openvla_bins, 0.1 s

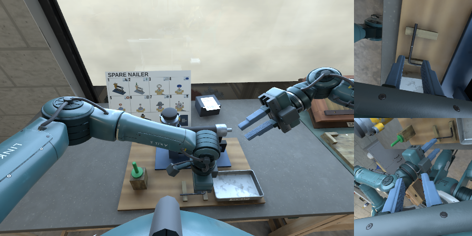R 193 35 416, -79 58 20, 61 71 35, 31. L 69 220 498, 0 74 68, -1 -68 74, 30. Base. Head -3 42. Camera 592, 0 -74 -67

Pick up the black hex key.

128 128 128 128 128 128 71 129 129 129 128 126 127 70 128 128 128 128 128
